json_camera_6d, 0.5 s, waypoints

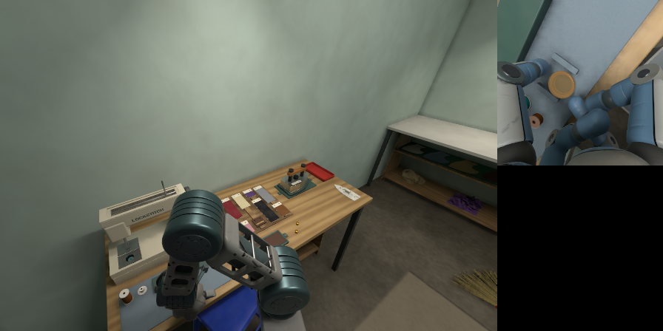R -202 494 715, -11 64 76, 33 75 -58, 43, tips 0 -70 157, 21 0 125, 0 -8 141, 23 0 98. Base. Camera 804, 0 -84 -54
{"arm": {"position": [-0.202, 0.494, 0.715], "rotation": [0.938, -0.187, 0.293, 0.329, 0.748, -0.577], "gripper": 0.043, "thumb": [0.000, -0.070, 0.157], "index": [0.021, 0.000, 0.125], "middle": [0.000, -0.008, 0.141], "ring": [0.023, 0.000, 0.098]}, "base": [0.000, 0.000, 0.000]}

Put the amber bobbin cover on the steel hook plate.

{"arm": {"position": [-0.202, 0.493, 0.715], "rotation": [0.938, -0.187, 0.293, 0.329, 0.748, -0.577], "gripper": 0.028, "thumb": [0.000, -0.055, 0.157], "index": [0.021, 0.000, 0.125], "middle": [0.000, -0.009, 0.141], "ring": [0.023, 0.000, 0.098]}, "base": [0.000, 0.000, 0.001]}
